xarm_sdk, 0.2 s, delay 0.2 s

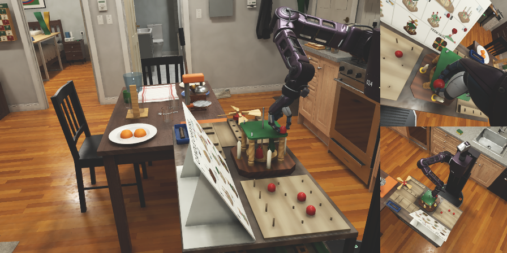R 415 -32 165, -24 8 -97, 93 -27 -26, 18, tips 13 23 104, 20 54 105, 5 53 105, -8 36 47, -18 35 43. Base. Camera 792 913 617, -5 -91 -40, -100 8 -5
arm.set_servo_cartesian([414.7, -31.9, 165.4, -165.2, -0.4, 73.6])
arm.set_gripper_position(192)
arm.move_thumb(12.7, 22.7, 104.4)
arm.move_index(20.2, 53.6, 105.0)
arm.move_middle(4.8, 53.4, 105.0)
arm.move_ring(-8.1, 36.0, 46.7)
arm.move_little(-18.3, 35.0, 42.7)
base.move(0.0, 0.0, 0.0)

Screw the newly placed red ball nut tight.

arm.set_servo_cartesian([413.3, -32.5, 164.0, -165.1, -0.3, 16.9])
arm.set_gripper_position(37)
arm.move_thumb(14.9, 32.9, 102.0)
arm.move_index(19.1, 48.4, 103.5)
arm.move_middle(4.8, 48.7, 102.8)
arm.move_ring(-8.2, 36.1, 46.5)
arm.move_little(-17.9, 34.5, 43.5)
base.move(0.0, 0.1, 0.0)
